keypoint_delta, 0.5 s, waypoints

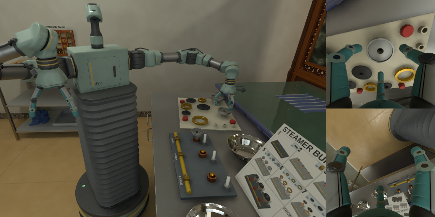R -367 324 624, 0 100 0, 83 0 56, 142, tips 0 -82 147, 71 41 147, -71 41 147. L 423 545 1146, 0 100 0, 28 0 -96, 95, tips 0 56 146, 48 -28 147, -48 -28 147. Base. Camera 641, 1 45 89, 100 -2 0

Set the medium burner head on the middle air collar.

R500500500500500500500500500 L500539500501499495498499504t500500500i501500500m500500500 B500500500
